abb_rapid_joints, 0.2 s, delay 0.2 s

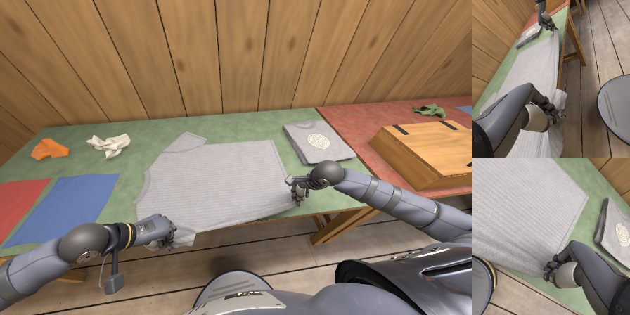R joints 3 67 -24 128 -133 78 -131, 366 -311 852, -34 2 -94, 94 -7 -34, 0, tips 15 39 125, 22 52 126, 4 50 125, -12 47 122, -28 49 109. L joints 19 72 -51 140 56 -49 1, 306 170 876, -3 1 -100, -47 88 2, 0, tips 14 -38 125, 20 -52 126, 4 -52 126, -12 -47 122, -28 -49 109. Torso joints 718. Base. Head -12 48. Camera 127 -16 1428, 65 -14 -74, -21 -98 0
T_ROB_R: MoveAbsJ [3.4,67.0,-23.8,128.1,-133.2,78.1,-130.6], vmax, fine, tool0;
T_ROB_R: g_MoveTo 0.0;
T_ROB_R: Set_thumb [15.1,38.8,125.5];
T_ROB_R: Set_index [22.0,51.6,126.1];
T_ROB_R: Set_middle [3.7,50.3,124.8];
T_ROB_R: Set_ring [-12.4,47.3,122.0];
T_ROB_R: Set_little [-27.9,49.4,109.4];
T_ROB_L: MoveAbsJ [19.1,71.8,-50.9,140.3,56.4,-49.3,1.0], vmax, fine, tool0;
T_ROB_L: g_MoveTo 0.0;
T_ROB_L: Set_thumb [14.4,-37.8,125.2];
T_ROB_L: Set_index [20.2,-52.3,126.2];
T_ROB_L: Set_middle [4.1,-52.1,125.9];
T_ROB_L: Set_ring [-12.4,-47.3,121.9];
T_ROB_L: Set_little [-28.0,-49.4,109.4];
Set_torso [718.1];
Set_base [0.0,0.0,0.0];
Set_head [-11.9,48.0];

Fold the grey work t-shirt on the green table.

T_ROB_R: MoveAbsJ [8.6,64.5,-25.2,125.3,-129.8,82.8,-133.3], vmax, fine, tool0;
T_ROB_R: Set_thumb [19.8,76.5,106.2];
T_ROB_R: Set_index [18.6,29.9,116.2];
T_ROB_R: Set_middle [4.7,41.8,120.1];
T_ROB_R: Set_ring [-12.5,47.3,122.1];
T_ROB_L: MoveAbsJ [29.1,66.5,-48.5,134.2,70.3,-59.1,-3.2], vmax, fine, tool0;
T_ROB_L: Set_thumb [19.6,-74.7,106.4];
T_ROB_L: Set_index [19.3,-30.6,116.4];
T_ROB_L: Set_middle [4.7,-41.8,120.8];
T_ROB_L: Set_little [-27.9,-49.3,109.4];
